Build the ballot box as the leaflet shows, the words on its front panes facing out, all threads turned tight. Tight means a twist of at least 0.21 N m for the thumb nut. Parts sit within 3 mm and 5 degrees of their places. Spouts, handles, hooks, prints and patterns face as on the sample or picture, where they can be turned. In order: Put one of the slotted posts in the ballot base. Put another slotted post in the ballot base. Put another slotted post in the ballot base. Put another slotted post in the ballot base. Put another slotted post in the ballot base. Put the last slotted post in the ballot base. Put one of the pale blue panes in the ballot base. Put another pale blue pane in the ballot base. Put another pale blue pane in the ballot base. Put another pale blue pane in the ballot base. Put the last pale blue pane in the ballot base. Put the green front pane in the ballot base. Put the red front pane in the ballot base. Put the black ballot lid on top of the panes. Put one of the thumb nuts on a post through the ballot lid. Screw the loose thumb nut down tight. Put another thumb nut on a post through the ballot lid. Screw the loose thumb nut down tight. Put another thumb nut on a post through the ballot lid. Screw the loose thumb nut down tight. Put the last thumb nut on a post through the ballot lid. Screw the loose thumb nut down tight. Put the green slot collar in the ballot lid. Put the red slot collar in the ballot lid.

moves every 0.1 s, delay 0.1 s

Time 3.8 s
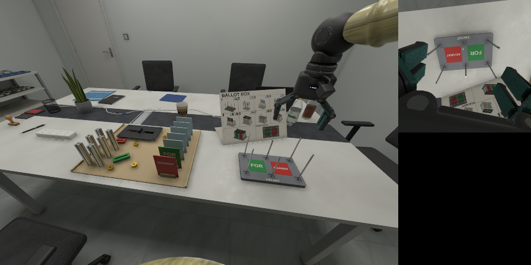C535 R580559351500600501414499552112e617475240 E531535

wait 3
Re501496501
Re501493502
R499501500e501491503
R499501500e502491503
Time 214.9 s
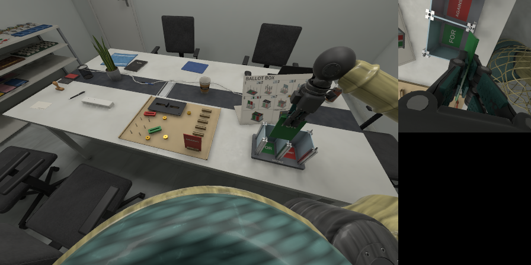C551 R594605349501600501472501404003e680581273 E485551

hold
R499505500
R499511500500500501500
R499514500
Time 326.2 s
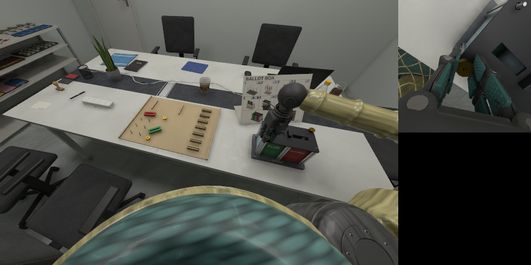C551 R581634354501600502600500495024e678577283 E485551

R499502499500551500500
R499502499500551501500
R499502499500551501500
R499502499500551500500
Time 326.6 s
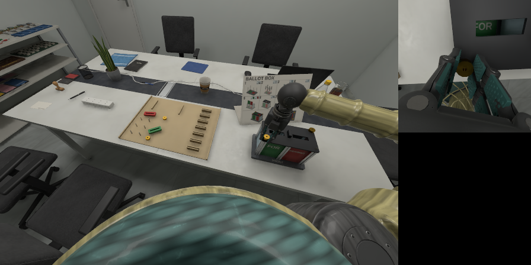C551 R581634354500600501568501427024e678577283 E485551

R499502499500551500500
R499502499500552501500
R499502499500552501500
R499502499500551501500
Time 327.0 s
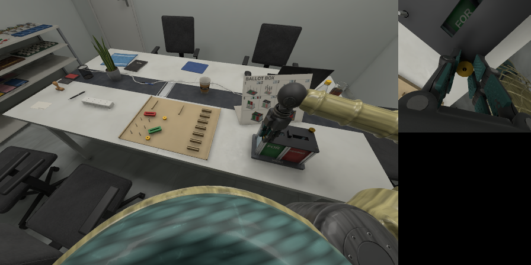C551 R581634354500600501498501400024e678577283 E485551

R499502499499552501500
R499502499499552500500
R499502499500552500500
R499502499500551501500
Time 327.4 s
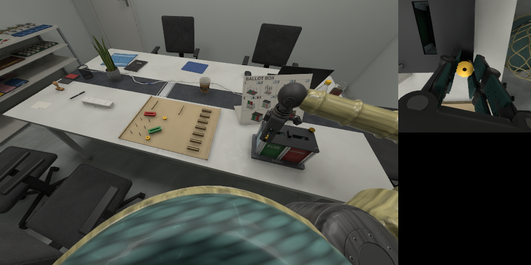C551 R581634354500600501429501430024e678577283 E485551

R499502499500551501500e501497500
R499502499499551501500
R499502499499552501500
R499502499500552501500
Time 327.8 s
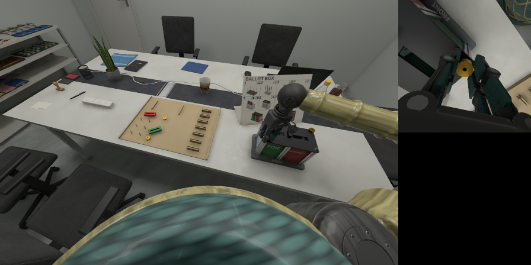C551 R581634354500600501400500499024e678577283 E485551

R499502499500552501500
R499502499500551501500
R499502499500551501500
R499502499500552501500
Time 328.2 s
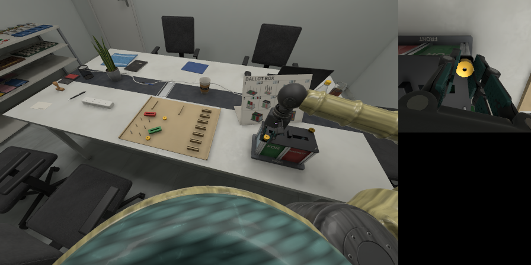C551 R581634354500600501428499569024e678577283 E485551

R499502499500551501500
R499502499500551501500
R499502499500545501500
R499502499500535500500
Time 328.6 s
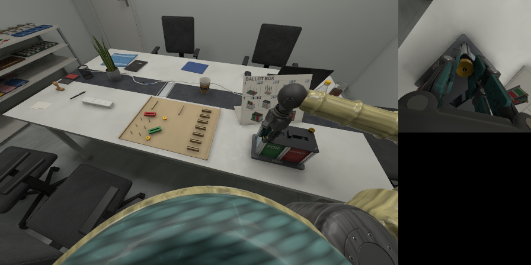C551 R581635354500600501495499600024e678577282 E485551

R499502499500521500500
hold
R499502499500502500500
hold
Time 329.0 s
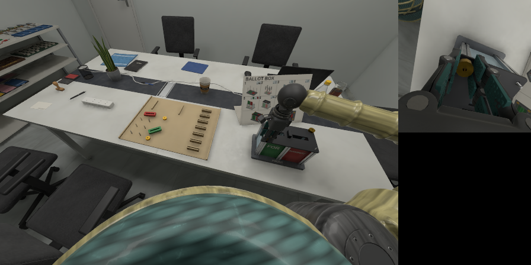C551 R581635354500600502520498598024e678577283 E485551

R499500500500500500500
hold
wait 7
R499501500500501500514
R499502499500500500500
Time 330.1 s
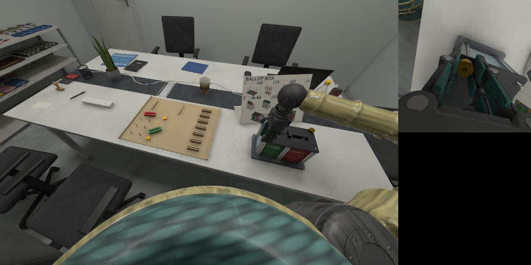C551 R581635354500600501521499598025e678577283 E485551

R499502499500489500500
R500500500500475500500
R500499500500462500500
R499499500500454500500
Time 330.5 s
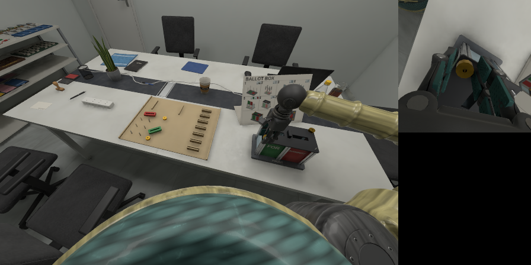C551 R581635353500600501486499599038e678577282 E485551

R499499500500452500500
R499499500500451500500
R500500499500451500500
R500500499500451500500
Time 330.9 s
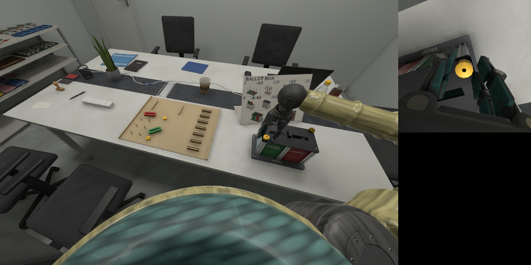C551 R581635353499600501423499564038e678578282 E485551

R499499500500451500500
R499499500500449499500
R499499500500448499500
R500499500500449500500
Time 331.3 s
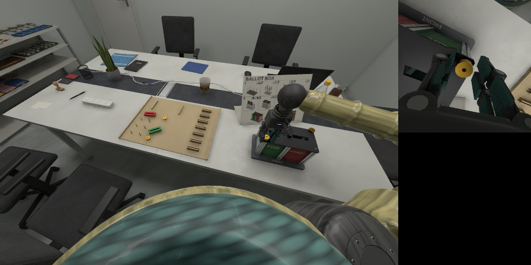C551 R581635353500600501400500492038e678578283 E485551

R500499500500449500500
R499500499500448500500
R499500500500448500500
R500499500500448500500
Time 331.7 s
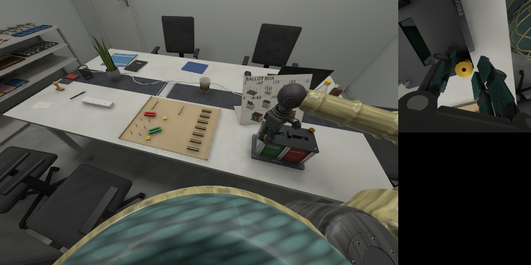C551 R581635353500600500435500424038e678578283 E485551

R500499500500449500500
R499499499500449500500
R499499500501448500500
R499500500501448500500
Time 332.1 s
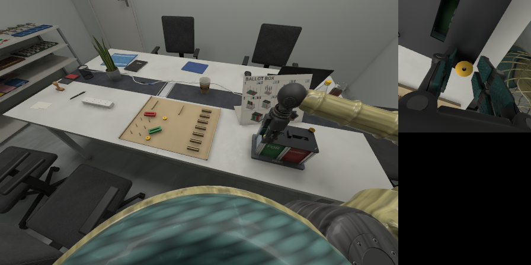C551 R581634353500600501508501400038e678578283 E485551

R500500499500448499500
R500499500500448499500
R499499500500449500500
R499499499500449500500
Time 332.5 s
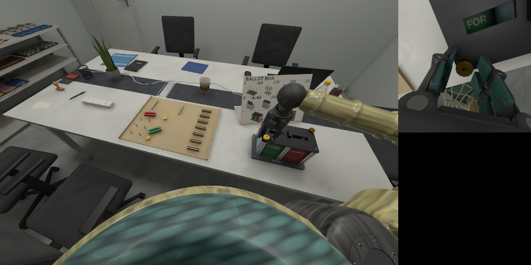C551 R581634353500600501576500435038e678578283 E485551

R500499499500449500500e501497500
R500499500500450500500
R499500500500450500500
R499499500500451500500
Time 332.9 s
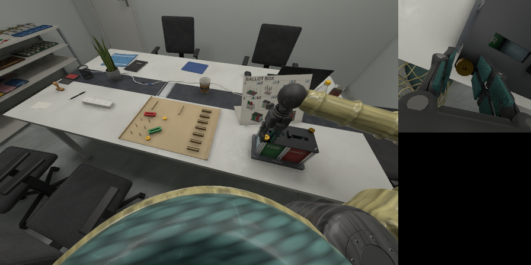C551 R581634353500600501600500507038e678578283 E485551

R499499500500456500500
R499500500500464500500
R500500500500476500462
hold
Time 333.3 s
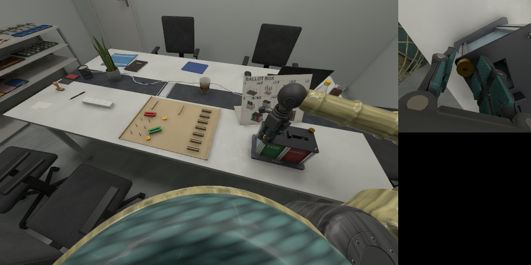C551 R581634353500600501582499557038e678578283 E485551

R500499499500500500500
hold
R499499499500508500500
R499499499500517500500
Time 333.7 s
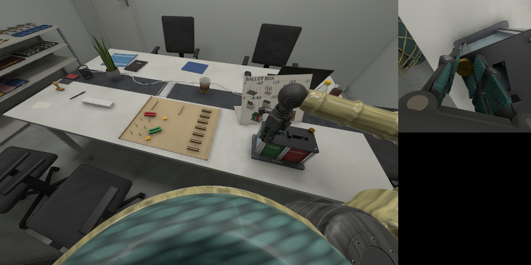C551 R581634353500600501584499554024e678578282 E485551

R499500499500529500500
R499500499500541500500
R499500499500549500500
R499500499500552500500
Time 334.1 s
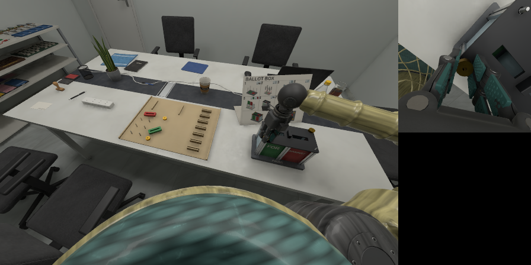C551 R581634353500600501600500500024e678578282 E485551

R499500499500551500500
R499500499500551500500
R499500499500552500500
R499500499500552500500
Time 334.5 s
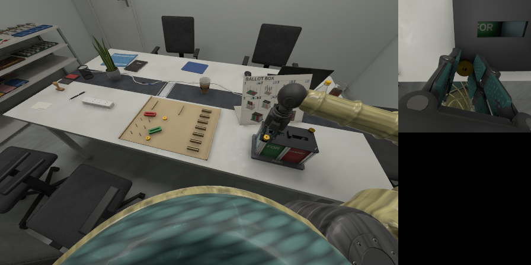C551 R581634353500600501571501430024e678578283 E485551

R499500499500552500500
R499500499500552500500
R499500499500552500500
R499500499500552500500
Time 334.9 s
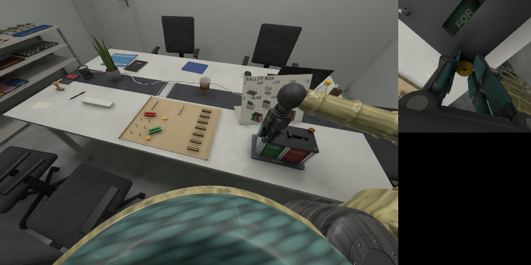C551 R581634353501600501501501400024e678578283 E485551

R499500499500552501500
R499500499500552501500
R499500499500552500500
R499500499500552500500
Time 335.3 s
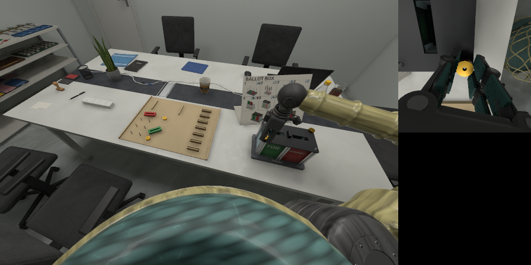C551 R581634354500600501430501428024e678578283 E485551

R499500499500552500500
R499500499500552500500e501497500
R499500499500552501500
R499500499500552500500
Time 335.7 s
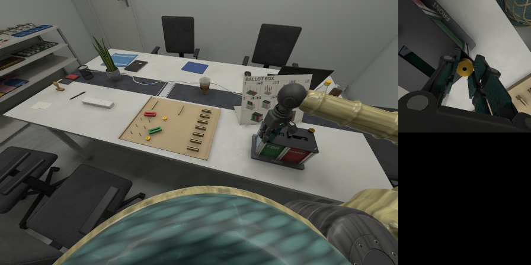C551 R581635353500600501400500498024e678578283 E485551

R499500499500551500500
R499500499500552501500
R499500499500552501500
R499500499500551500500
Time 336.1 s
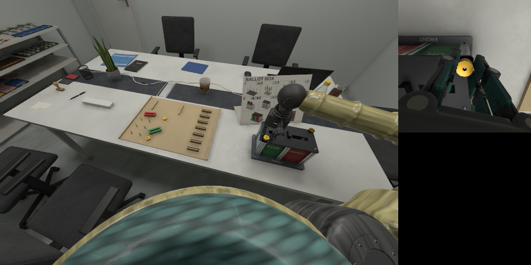C551 R581635353500600501428499569024e678578282 E485551

R499500499500551501500
R499500499500551501500
R499500499500547500500
R499500499500538500500
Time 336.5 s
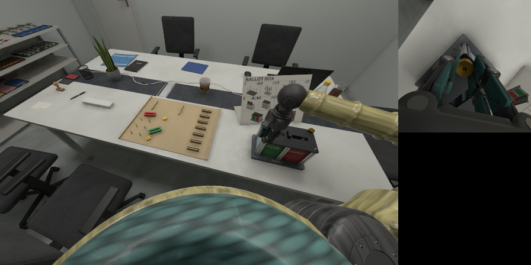C551 R581635353500600501494499600024e678579282 E485551

R499500499500524500500
R499500499500511500500
hold
hold
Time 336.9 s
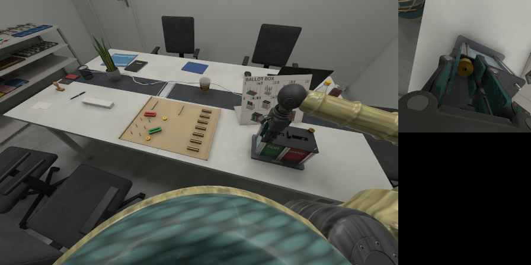C551 R581635353500600501517499599024e678579282 E485551

R499500499500500500514
R499500499500499500500
R499500499500488500500
R499500500500474500500
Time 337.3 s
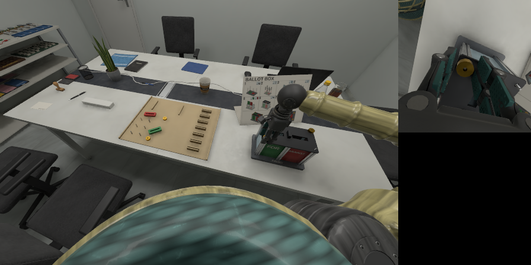C551 R581635353500600501510499600038e678579282 E485551

R500499500500462500500
R500499500500453500500
R499500500500449500500
R499500500500449500500
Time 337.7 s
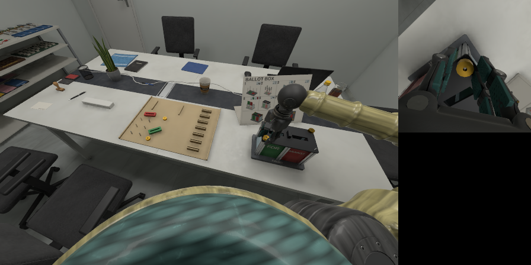C551 R581635353500600501446499584038e678579283 E485551

R499499500500449500500
R500499500500449500500
R500500500500449500500
R499500500500448500500
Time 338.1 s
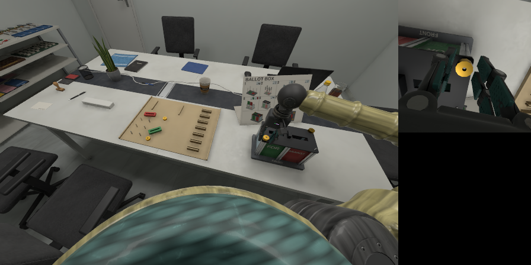C551 R581635353499600500402499522038e678579283 E485551

R499500500501449500500
R500499499501449500500
R500499499500449500500
R499500500500449499500
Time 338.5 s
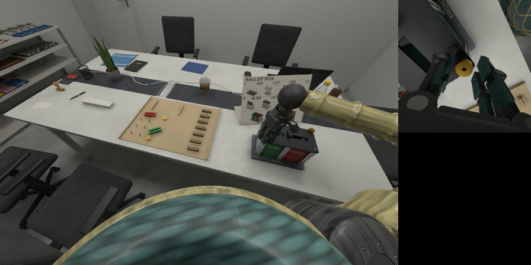C551 R581635353499600501415500447038e678579282 E485551

R499500500500449499500
R499499500500448500500
R500499500500448500500
R500500500500449500500
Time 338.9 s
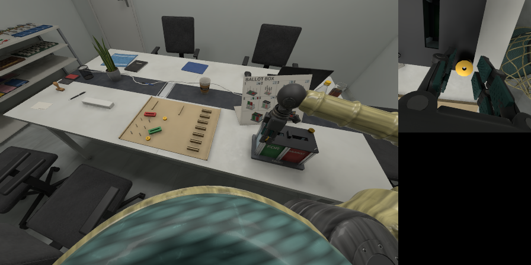C551 R581635354500600501478501402038e678579283 E485551

R499500500500449500500
R499500499500448500500
R500500499500448500500
R500499500501449500500
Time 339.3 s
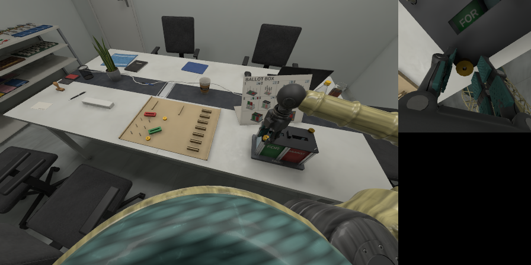C551 R581635353500600500553500415038e678579283 E485551

R499499500501449500500
R499500500500449500500
R500500500500449499500
R500499500500448499500
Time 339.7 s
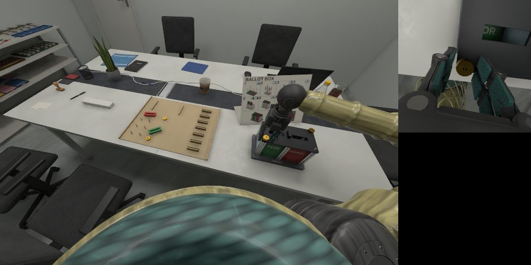C551 R581635353500600501597500477038e678579283 E485551

R499499499500449500500
R499500499500451500500
R500500500500459500500
R500500500500469500462
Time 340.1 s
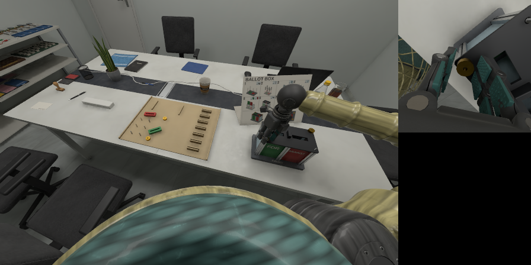C551 R581635353500600501589499546038e678579283 E485551

R499500500500484500500
hold
R499499500500501500500
R499499500500504500500
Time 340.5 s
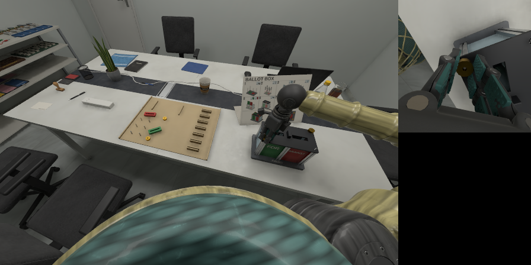C551 R581635353500600501581499558024e678579283 E485551

R499499500500512500500
R499499500500522500500
R499499500500535500500
R499499500500546500500
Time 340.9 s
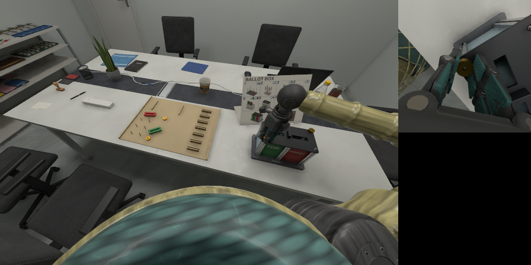C551 R581635353500600501596500528024e678579283 E485551

R499499500500551500500
R499499500500551500500
R499499500500551500500
R499499500500551500500
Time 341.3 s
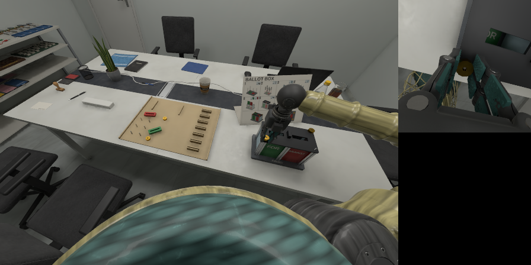C551 R581635353500600501588500453024e678579283 E485551

R499499500500551500500
R499499500500552500500
R499499499500552500500
R499499499500551500500
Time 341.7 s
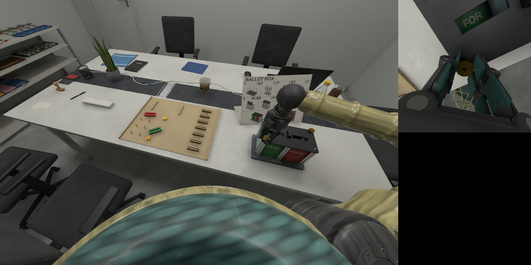C551 R581635353500600501530500404024e678579283 E485551

R499499499500551500500
R499499499500551500500
R499499499500552500500
R499499499500552500500
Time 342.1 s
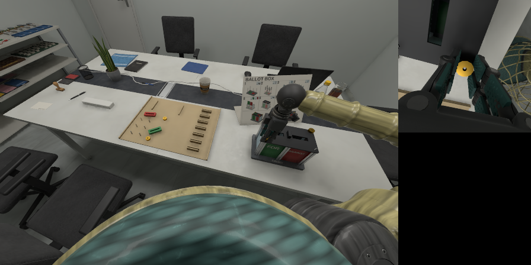C551 R581635353500600500454500411024e678580283 E485551

R499499499500552500500
R499499499500551500500
R499499499500551500500
R499499499500551500500
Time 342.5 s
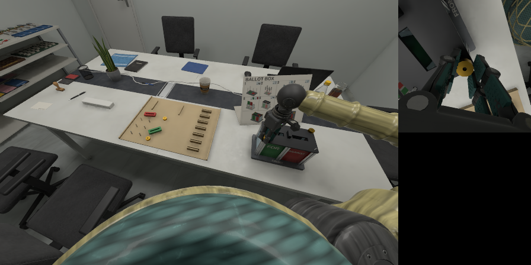C551 R581635354500600500405500469024e678580283 E485551

R499499499500551500500
R499499499500551500500
R499499499500551500500
R499499499500551500500
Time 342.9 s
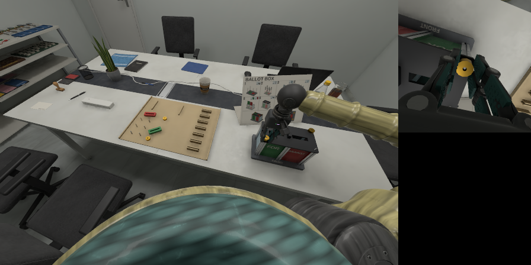C551 R581635354500600501411499545024e678580283 E485551

R499499499500551500500
R499499499500552500500
R499500499500552500500
R499500499500549500500
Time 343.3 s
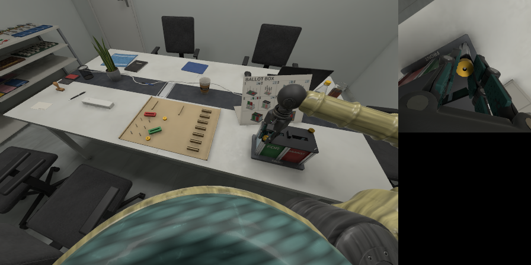C551 R581635354500600501468499595024e678580282 E485551

R499499499500541500500
R499499499500531500500
R499499499500517500500
hold
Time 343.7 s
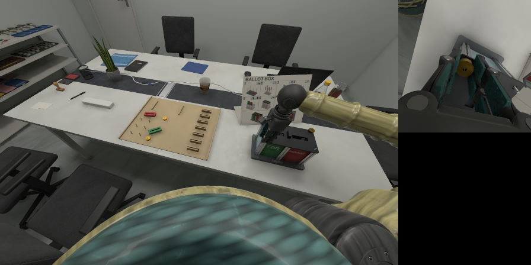C551 R581635353500600501515499599024e678580282 E485551

R499499499500501500500
hold
hold
R499499499500500500514
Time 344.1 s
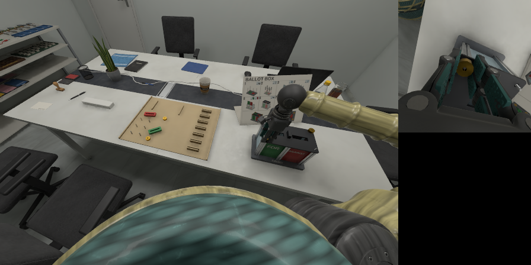C551 R581635353500600501516499599024e678580282 E485551

R499499499500499500500
R499499500500488500500
R499500500500474500500
R499500500500462500500
